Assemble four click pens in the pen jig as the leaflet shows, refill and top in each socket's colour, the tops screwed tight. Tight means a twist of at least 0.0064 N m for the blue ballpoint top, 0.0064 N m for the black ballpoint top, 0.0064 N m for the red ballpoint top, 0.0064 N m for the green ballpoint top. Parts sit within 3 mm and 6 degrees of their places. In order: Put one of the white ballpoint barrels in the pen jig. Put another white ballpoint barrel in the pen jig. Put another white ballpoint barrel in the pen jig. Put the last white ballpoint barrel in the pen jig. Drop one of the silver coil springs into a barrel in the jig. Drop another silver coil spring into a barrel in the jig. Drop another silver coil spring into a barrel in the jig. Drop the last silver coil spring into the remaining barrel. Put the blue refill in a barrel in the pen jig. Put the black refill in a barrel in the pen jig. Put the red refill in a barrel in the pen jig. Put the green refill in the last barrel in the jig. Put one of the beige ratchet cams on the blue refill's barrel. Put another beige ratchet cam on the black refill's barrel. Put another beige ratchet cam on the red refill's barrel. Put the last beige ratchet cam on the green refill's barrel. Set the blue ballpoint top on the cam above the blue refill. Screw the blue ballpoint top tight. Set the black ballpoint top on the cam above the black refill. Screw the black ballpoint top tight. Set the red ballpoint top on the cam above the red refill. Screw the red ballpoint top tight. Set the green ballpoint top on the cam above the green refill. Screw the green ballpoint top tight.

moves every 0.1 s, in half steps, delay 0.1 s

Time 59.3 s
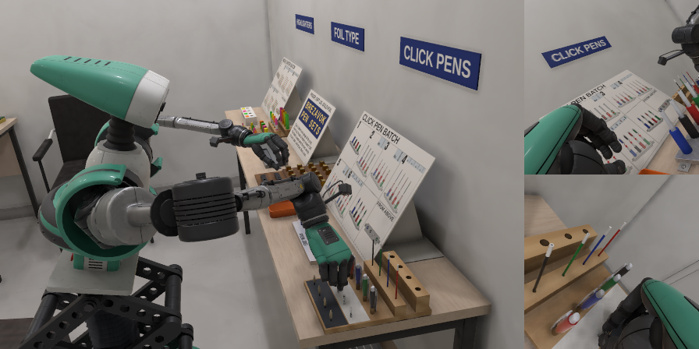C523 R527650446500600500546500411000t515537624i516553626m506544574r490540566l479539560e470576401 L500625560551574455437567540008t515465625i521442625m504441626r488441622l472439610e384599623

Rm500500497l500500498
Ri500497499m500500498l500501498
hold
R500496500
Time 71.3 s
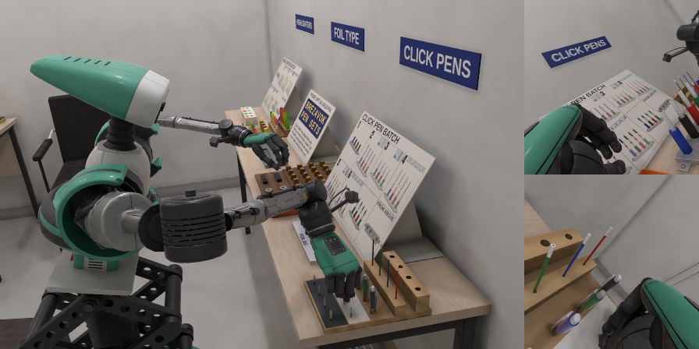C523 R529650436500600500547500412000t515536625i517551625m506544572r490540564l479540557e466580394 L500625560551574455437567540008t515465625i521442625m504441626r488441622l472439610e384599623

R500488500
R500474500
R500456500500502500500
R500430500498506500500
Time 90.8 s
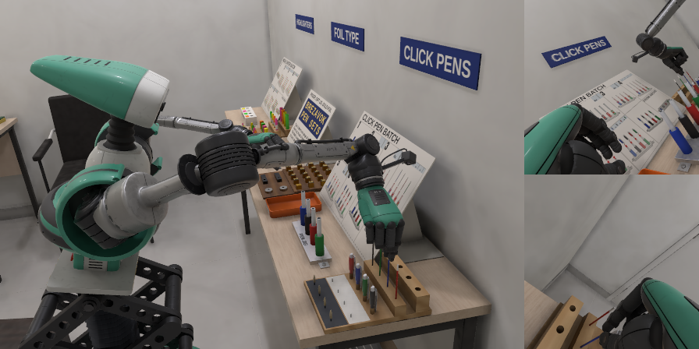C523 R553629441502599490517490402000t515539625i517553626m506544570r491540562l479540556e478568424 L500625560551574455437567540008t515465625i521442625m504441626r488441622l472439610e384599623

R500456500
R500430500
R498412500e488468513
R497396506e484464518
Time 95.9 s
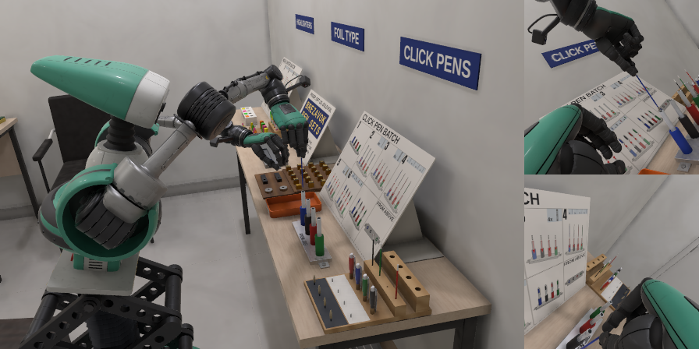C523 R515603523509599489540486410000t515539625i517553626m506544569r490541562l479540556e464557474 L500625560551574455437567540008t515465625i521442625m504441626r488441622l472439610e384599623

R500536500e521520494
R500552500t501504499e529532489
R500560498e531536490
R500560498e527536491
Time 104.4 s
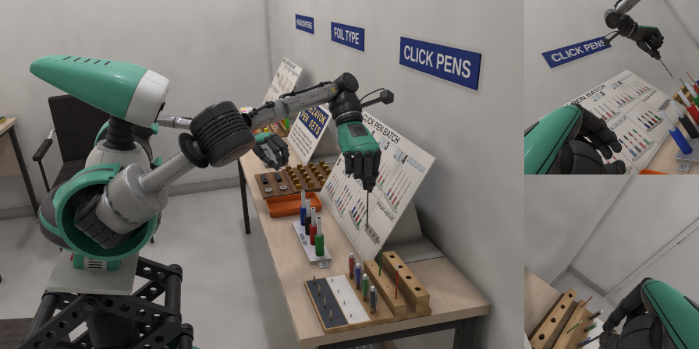C523 R545601467503599490520490403000t515539624i516554626m506544570r490541562l479540556e476559439 L500625560551574455437567540008t515465625i521442625m504441626r488441622l472439610e384598623

R439496596500486500500e488484531
R439500596502486500500e488484537
R439498596502486500500e485486541
R437498595502486500500e487490545
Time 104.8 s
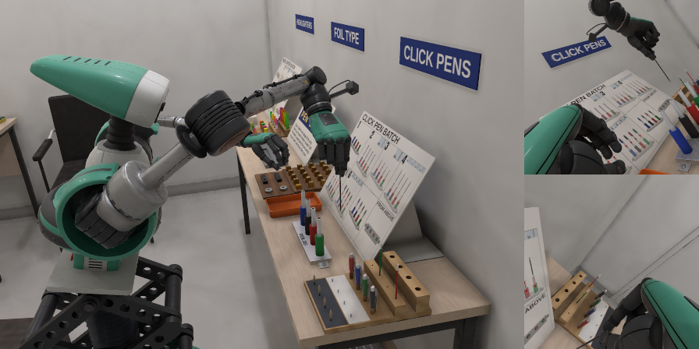C523 R533600486504599490529490405000t515539624i516554626m506544570r490541562l479540556e473556445 L500625560551574455437567540008t515465625i521442625m504441626r488441622l472439610e384598623

R439500594500486500500e486492551
R444500586500486500500e486494549
R451504575502488500500e487496543
R466512552502492500500
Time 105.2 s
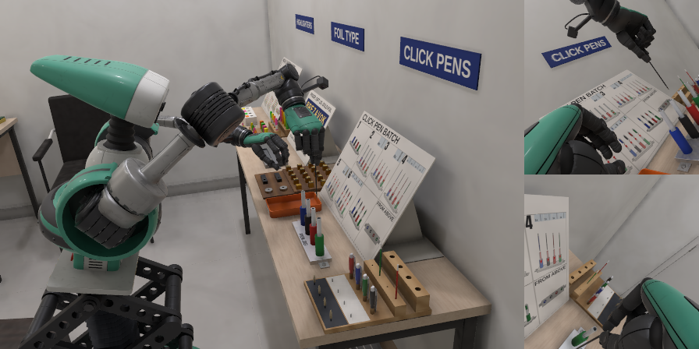C523 R521600504506599491538489408000t515539624i516554626m506544570r490541562l479540556e470554455 L500625560551574455437567540008t515465625i521442625m504441626r488441622l472439610e384598623

R480518530
R492514513
R497506506
hold
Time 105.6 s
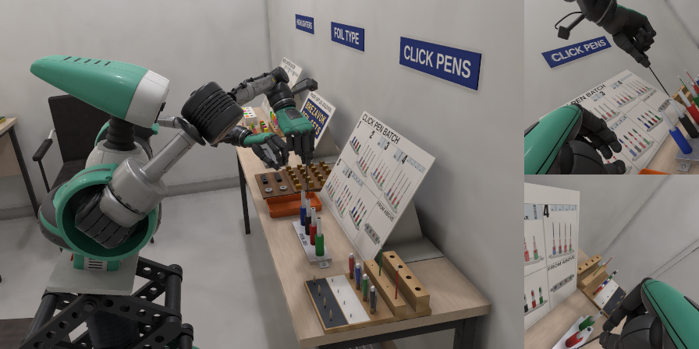C523 R517603510506599491540490409000t515539624i516554626m506544570r490541562l479540556e469554460 L500625560551574455437567540008t515465625i521442625m504441626r488441622l472439610e384599623

R498500500
hold
hold
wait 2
R502498498502500500500
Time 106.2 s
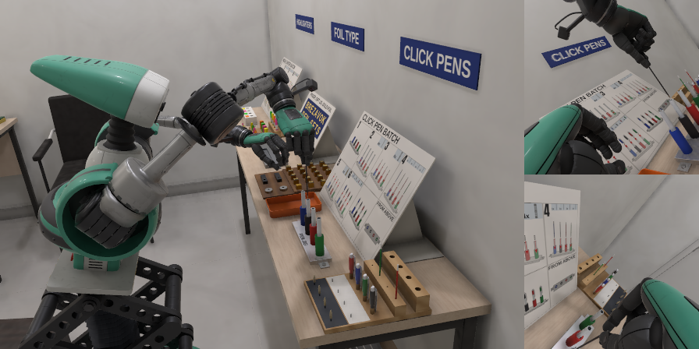C523 R517603510505599491541490409000t515539624i516554626m506544570r490541562l479540556e470555460 L500625560551574455437567540008t515465625i521442625m504441626r488441622l472439610e384598623

hold
hold
R500500500
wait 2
R500500500
R500504500
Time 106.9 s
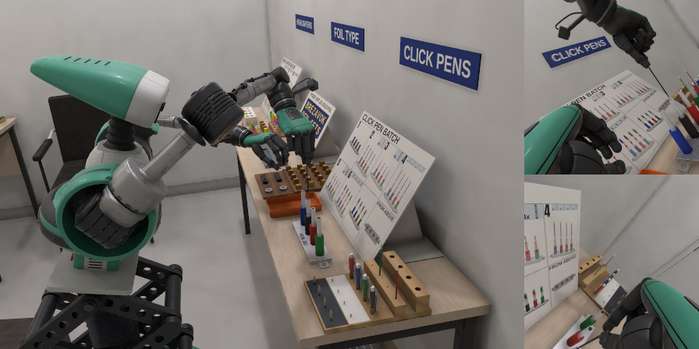C523 R517603510505600492541491409000t515539624i516554626m506544570r490541562l479540556e470555459 L500625560551574455437567540008t515465625i521442625m504441626r488441622l472439610e384598623

R500512500
R500522500
R500536500
R500550500
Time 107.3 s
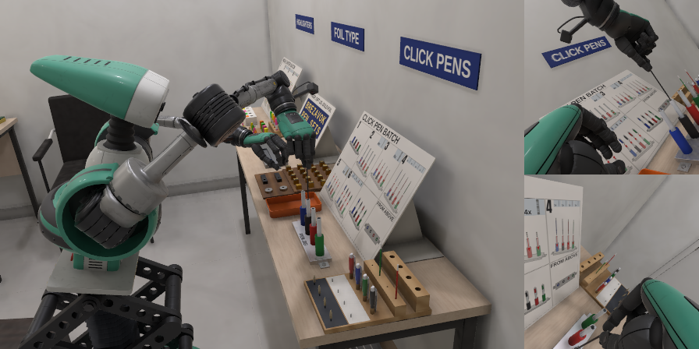C523 R517607510505600492541491409000t515539624i516554626m506544570r490541562l479540556e471556459 L500625560551574455437567540008t515465625i521442625m504441626r488441622l472439610e384598623

R500558500
R500558498e510516499
R498546498
R498532500
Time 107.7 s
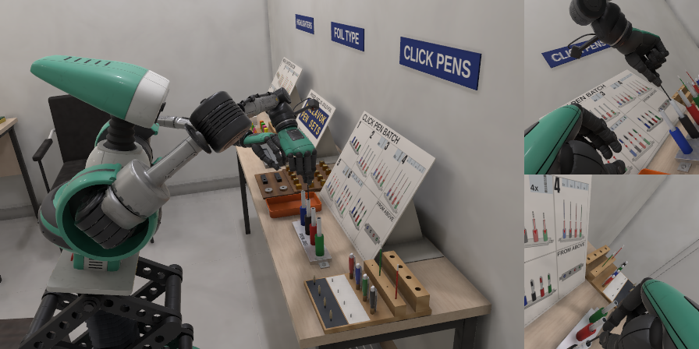C523 R517619510505600492541491409000t515539624i516554626m506544570r490541562l479540556e473560459 L500626560551574455437567540008t515465625i521442625m504441626r488441622l472439610e384599623

R500524500
R500526500
R500528500
R500526500
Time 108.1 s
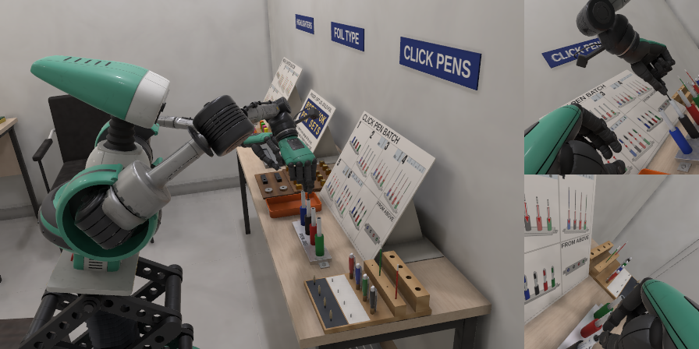C523 R517623510505600492541491409000t515539624i516554626m506544570r490541562l479540556e474561459 L500625560551574455437567540008t515465625i521442625m504441626r488441622l472439610e384599623

R500516500
hold
hold
hold
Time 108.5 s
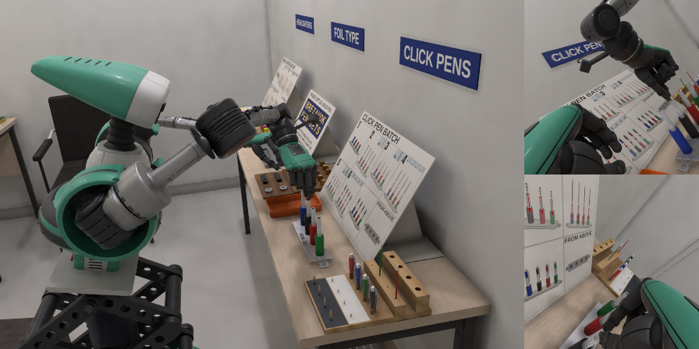C523 R517626510505600492540491409000t515539624i516554626m506544570r490541562l479540556e475563459 L500625560551574455437567540008t515465625i521442625m504441626r488441622l472439610e384599623

R498500500t500503499i500498499
R500502500t500501500i500499500
Rt500499500i500501500
Rt500498500i500501500
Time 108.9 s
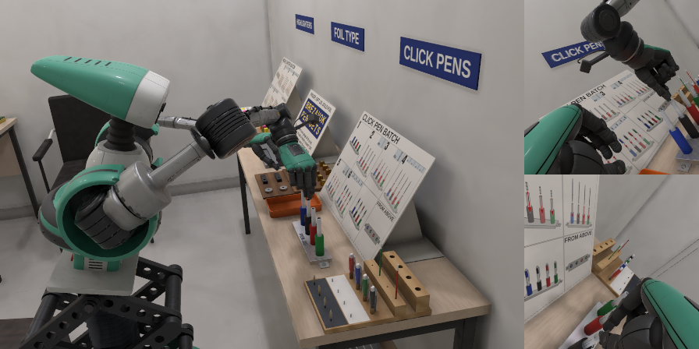C523 R517627510505600492541491409000t515539625i516555626m506544570r490541562l479540556e475563459 L500625560551574455437567540008t515465625i521442625m504441626r488441622l472439610e384599623

Rt500497500i500502500
R498496498t500497500i499503500
R501480494t500492500i499508500m500500502r500500502l500500501
R506466487t500488500i499513500l500499502
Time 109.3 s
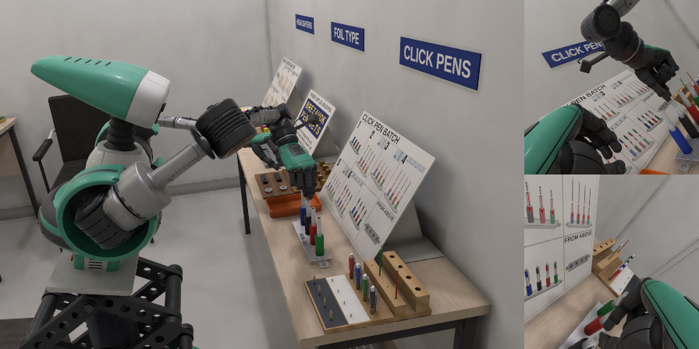C523 R517626510505600492541491409000t515536625i516557626m506544570r490541562l479540556e475563459 L500625560551574455437567540008t515465625i521442625m504441626r488441622l472439610e384599623

R514468469500502500500t500489500i499512500m500500502r500500502l500499503e495480477
R522480448500504500500m500500502r500500502
R533490427500508502500m500500502r500500502
R540498414500508502500m500500502
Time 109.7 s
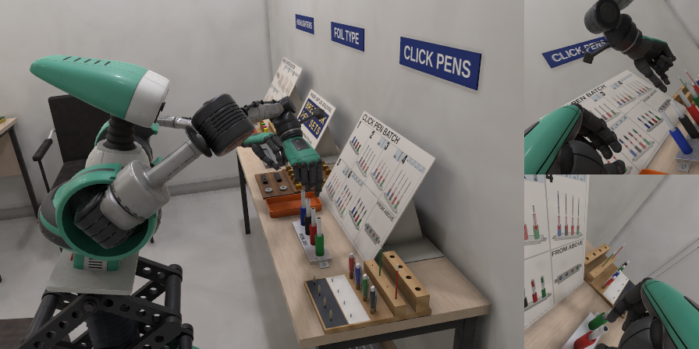C523 R520621503505600492539491408017t515524625i515569626m506544573r490541565l478539559e475560455 L500625560551574455437567540008t515465625i521442625m504441626r488441622l472439610e384598623

R545500405498510500500
R548500399498508500500e501498436
R546498397498510500500e497496439
R546498397500510500500e497500441
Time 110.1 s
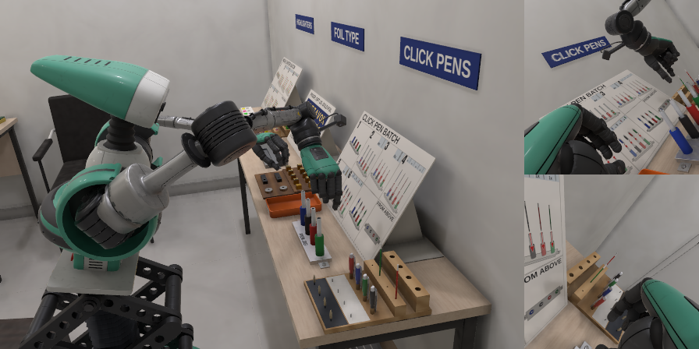C523 R530621483504600492533491406018t515524625i515570626m506544574r490541566l478539559e476560442 L500625560551574455437567540008t515465625i521442625m504441626r488441622l472439610e384599623

R546500399500510500500e498506443
R548500399498508500500e498508449
R546500399498508500500e497508455
R546500397498510500500e497512457
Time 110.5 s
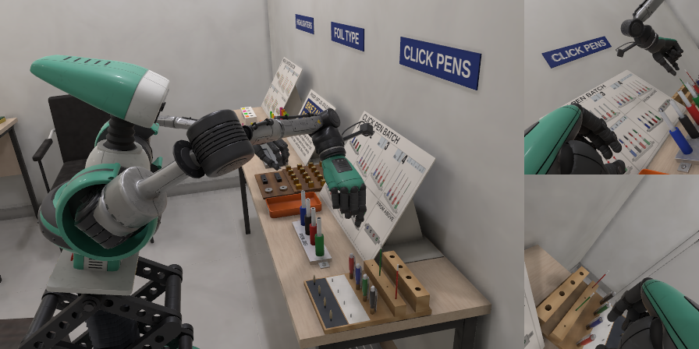C523 R540621463503600491527491404018t515524625i515570626m506544574r490541566l478539559e475560430 L500625560551574455437567540008t515465625i521442625m504441626r488441622l472439610e384598623

R546498397498510500500e498514462
R546498399498510500500e500514468
R543502404498510500500e501516474
R538508414498510500500e502518480
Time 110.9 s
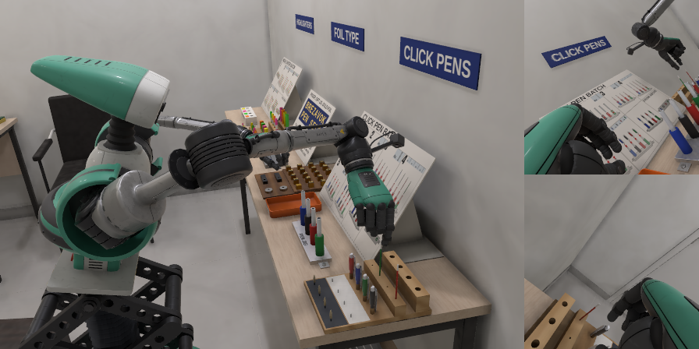C523 R549620442502600490520490403018t515524625i515570626m506544574r490541566l478539559e475563422 L500625560551574455437567540008t515465625i521442625m504441626r488441622l472439610e384599623

R529518439
R516522466
R506516487e504518486
R500506496e503516488
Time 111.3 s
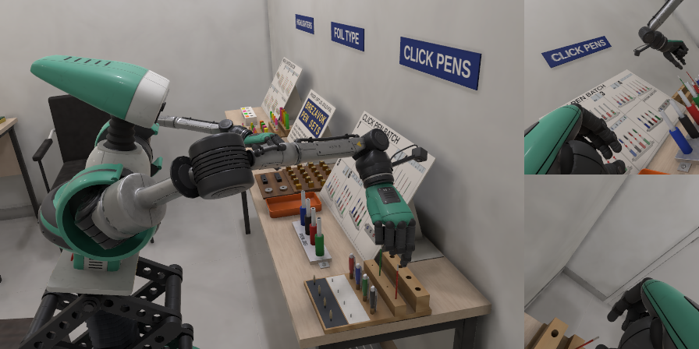C523 R555624431501599490517490402018t515524625i515570626m506544574r490541566l478539559e476567419 L500625560551574455437567540008t515465625i521442625m504441626r488441622l472439610e384599623

hold
hold
hold
R500512502t500504500i500496500
R498524502t500506500i500493500
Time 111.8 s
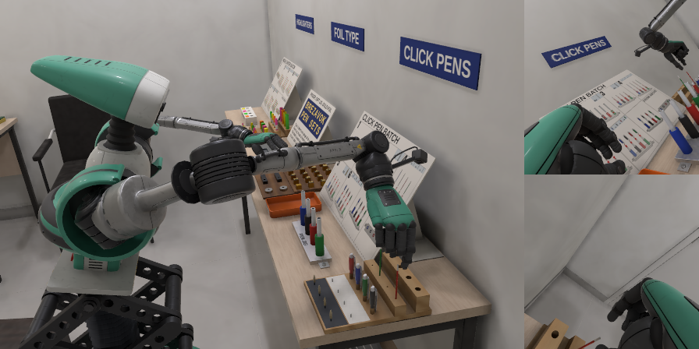C523 R555624431502599489517489402018t515524625i515570626m506544574r490541566l478539559e476569418 L500625560551574455437567540008t515465625i521442625m504441626r488441622l472439610e384599623

R498526504t500506500
R500516502t500505500i500494500
R500508502t500502499i500496499
Rt501504499i501494499m500500498r500500499l501500499
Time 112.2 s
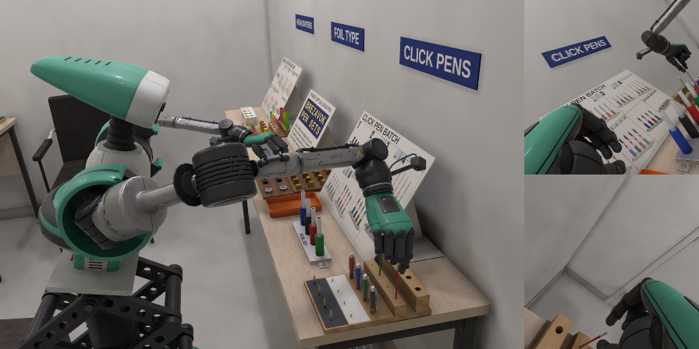C523 R554629432502599489517489402008t515530625i515562626m506544574r490541566l478539559e477570418 L500625560551574455437567540008t515465625i521442625m504441626r488441622l472439610e384599623

Rt500501500i500498500m499500500r500500501l501500500
Rt500503499i500497499m500500499r500500499l500500499
Rm500500498r500500498l500500499
Rt500503500i501496500m500500501r500500501l500500501
Ri500498501
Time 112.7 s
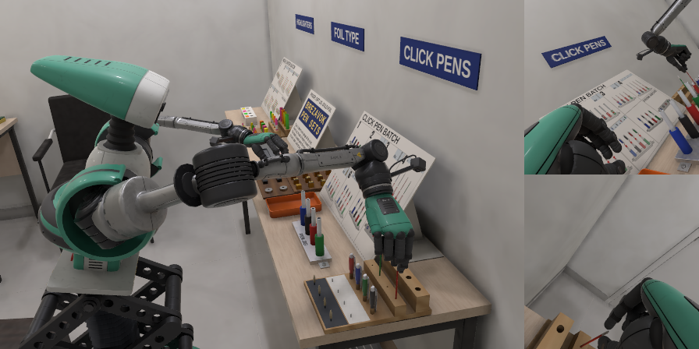C523 R554629432502599489517489402001t515534623i516557624m506544572r490541564l479539558e477570418 L500625560551574455437567540008t515465625i521442625m504441626r488441622l472439610e384599623

Ri500498501
Rt500503500i500496500
Rt500503501i501495500
Rt500503501
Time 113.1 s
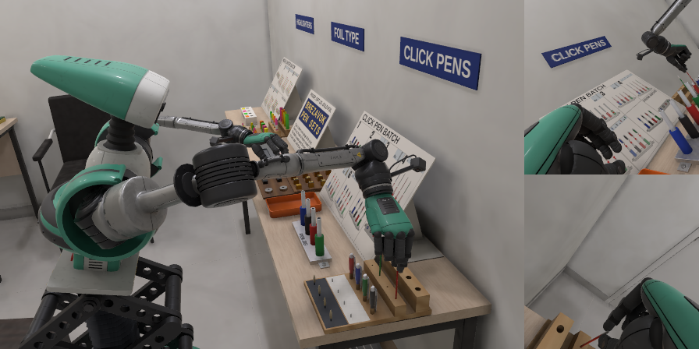C523 R554629432502599489517489402000t515536624i516555626m506544574r490541566l479539560e477570418 L500625560551574455437567540008t515465625i521442625m504441626r488441622l472439610e384599623

Rt500502500
Rt500503498i500496498m500500499r500500499l500500499
Rt500503498m500500497r500500497l500500498
Rt500505498i500495498l500500497
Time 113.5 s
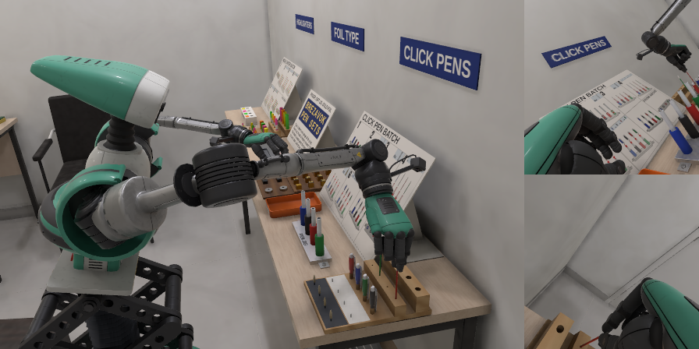C523 R554629432502599489517489402000t515537624i517552625m506544574r490541566l479539559e477570418 L500625560551574455437567540008t515465625i521442625m504441626r488441622l472439610e384599623

Ri501495499m500500497r500500497
Rm500500498
hold
hold
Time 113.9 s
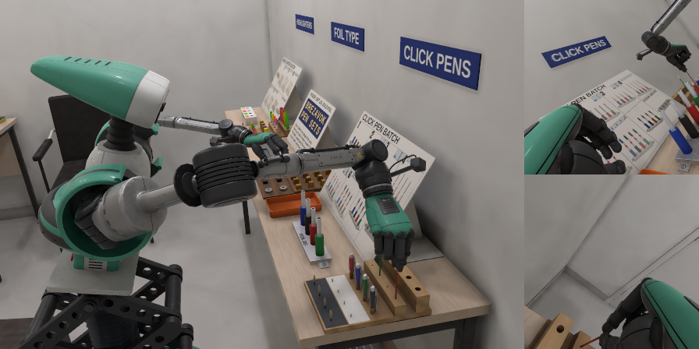C523 R554629432502599489517489402000t515538624i517552626m506544570r490541563l478539557e477570418 L500625560551574455437567540008t515465625i521442625m504441626r488441622l472439610e384599623

R500494500
R500488500
R498474500
R498460500
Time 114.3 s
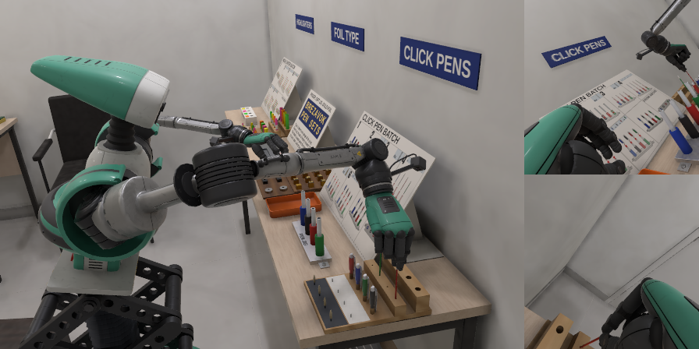C523 R554628432502599489517489402000t515537624i517551626m506544570r490541562l478539557e477570418 L500625560551574455437567540008t515465625i521442625m504441626r488441622l472439610e384599623

R498436498t501505499i500496499m500500499r500501499l500501499
R500414500e487468511
R498400502e486462517
R495400509
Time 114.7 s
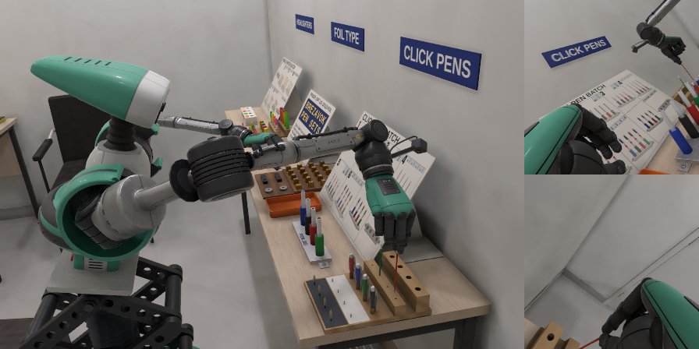C523 R554617432502599490517489402000t515537624i517551625m506544569r490541562l478540556e475566418 L500625560551574455437567540008t515465625i521442625m504441626r488441622l472439610e384599623

R482420536500496500500
R466448565500492500500
R456476585500490500500
R451490591502490500500e492478519
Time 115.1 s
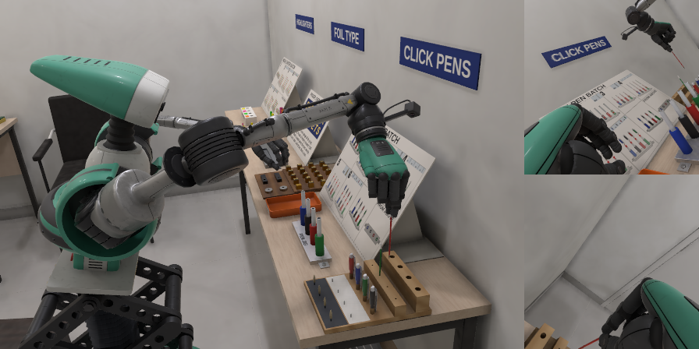C523 R551600438502599490520489403000t515537624i517551625m506544569r490541562l478540556e473560422 L500625560551574455437567540008t515465625i521442625m504441626r488441622l472439610e384598623

R451498593502490500500e495480526
R451498595502490500500e497482530
R451500595500490500500e500488534
R451500595500490500500e500488538
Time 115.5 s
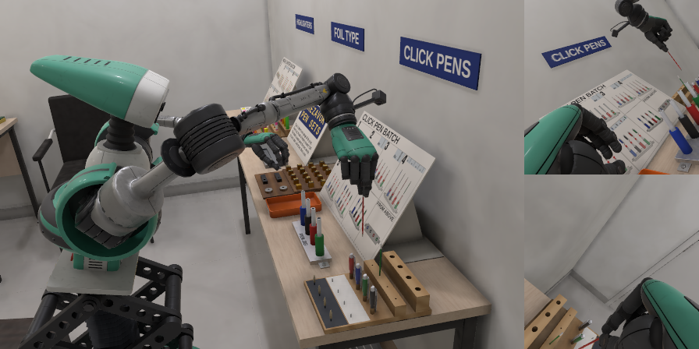C523 R541599457503599490527490404000t515537624i517551625m506544569r490541562l478540556e472556426 L500625560551574455437567540008t515465625i521442625m504441626r488441622l472439610e384598623

R451500595502490500500e493480545
R451498595502490500500e486474553
R449498593502490500500e490480555
R451500593502490502500e494490554
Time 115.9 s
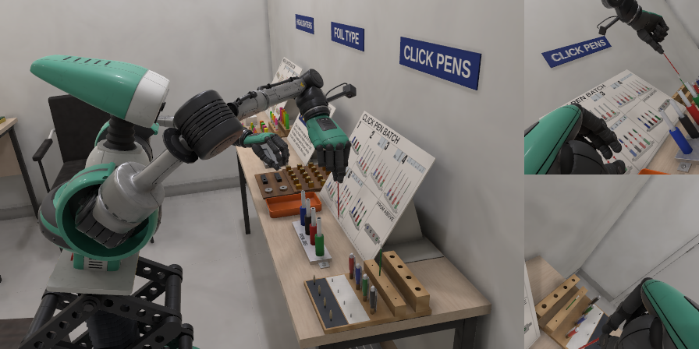C523 R531599476505599491533490406000t515537624i517551625m506544569r490541562l478540556e470552435 L500625560551574455437567540008t515465625i521442625m504441626r488441622l472439610e384598623

R456500584502490500500e496494550
R461504572500490500500e497498544
R472510551e499502530
R482514530e502504520
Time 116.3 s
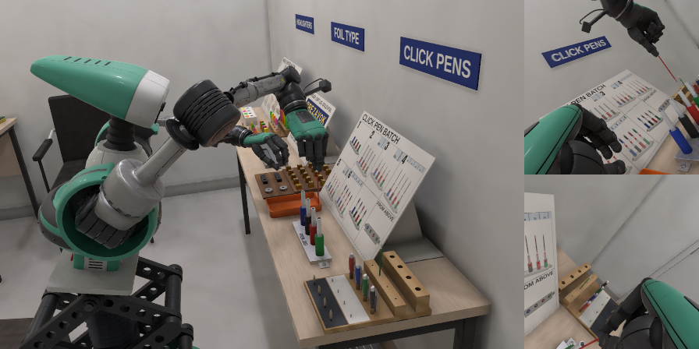C523 R522600493505599491540490409000t515537624i517551625m506544569r490541562l478540556e469550445 L500625560551574455437567540008t515465625i521442625m504441626r488441622l472439610e384599623

R492512513
hold
R500502500502498500500
hold
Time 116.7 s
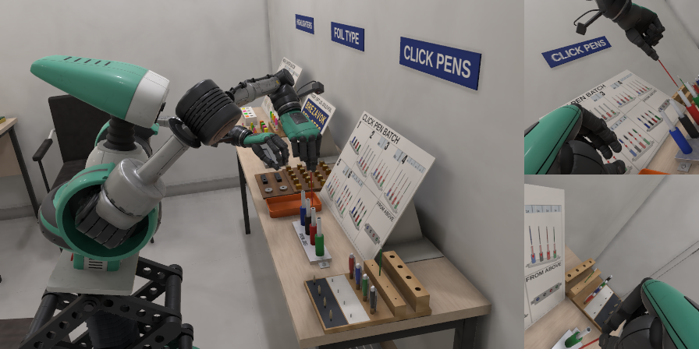C523 R519602497505599491540490409000t515537624i517551625m506544569r490541562l478540556e469551448 L500625560551574455437567540008t515465625i521442625m504441626r488441622l472439610e384599623

hold
R500498500
hold
hold
R502502498502500500500
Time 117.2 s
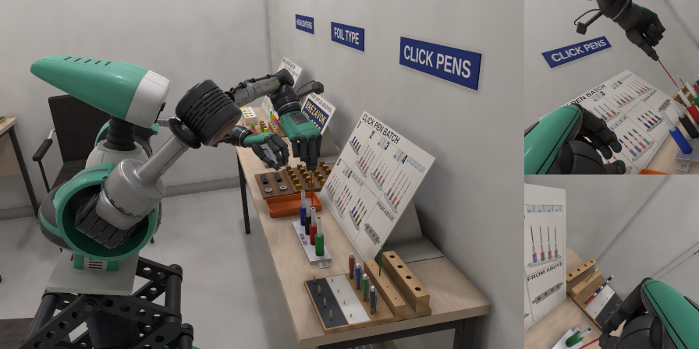C523 R519602497505600492541491409000t515537624i517551625m506544569r490541562l478540556e469551448 L500625560551574455437567540008t515465625i521442625m504441626r488441622l472439610e384599623

R504508496506500501500
R502514496
R500522498
R500536500
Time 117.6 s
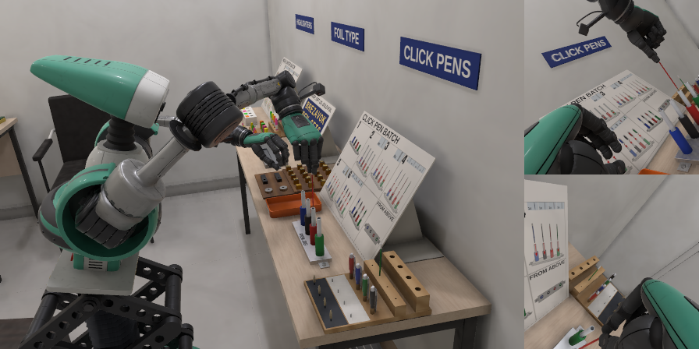C523 R520605497505600495541493409000t515537624i517551625m506544569r490541562l478540556e470552446 L500625560551574455437567540008t515465625i521442625m504441626r488441622l472439610e384599623

R500552500
R500560500
R500558500e510514503
R500544500
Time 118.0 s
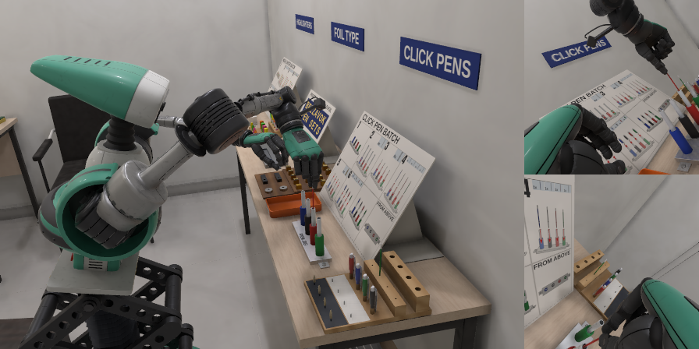C523 R520615497505600495541493409000t515537624i517551625m506544569r490541562l478540556e473555446 L500625560551574455437567540008t515465625i521442625m504441626r488441622l472439610e384599623

R498532500
R498524500
R500524500
R500526500
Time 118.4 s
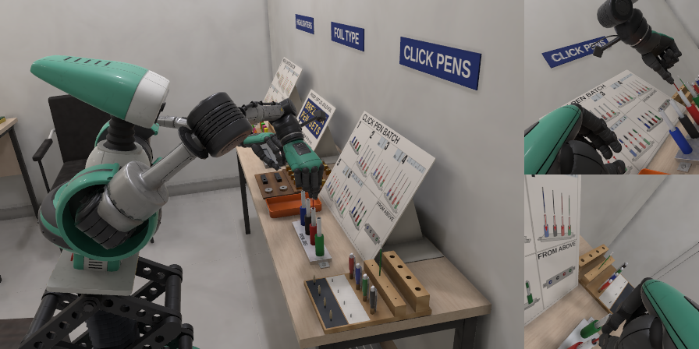C523 R520621497505600495541493409000t515537624i517551625m506544569r490541562l478540556e474557447 L500625560551574455437567540008t515465625i521442625m504441626r488441622l472439610e384599623

R500528500
R500518500
hold
hold
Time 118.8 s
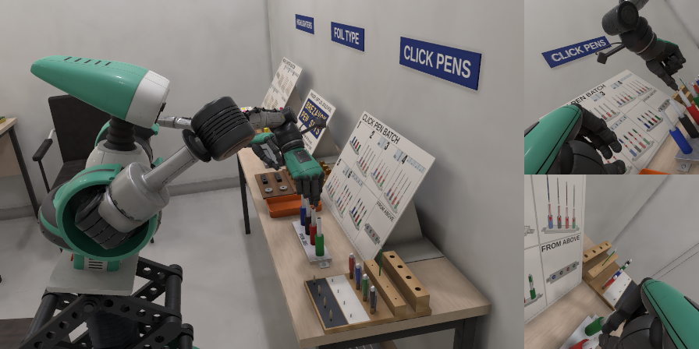C523 R520626497505600495541493409000t515537624i517551625m506544569r490541562l478540556e475559447 L500625560551574455437567540008t515465625i521442625m504441626r488441622l472439610e384599623

hold
hold
Rt501503500i500499500
R498502500t500499500i500501500
